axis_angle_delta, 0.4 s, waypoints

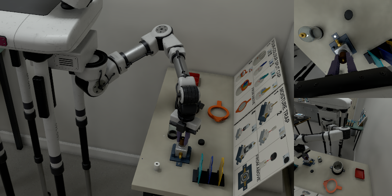R 631 -82 81, 0 1 -100, 93 -36 -1, 19. Base. Camera 635 -1119 1037, -12 80 -59, 98 18 4

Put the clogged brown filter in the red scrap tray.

position: 0.0 1.7 5.3; gripper: 0.0
base: 0.0 0.0 0.0
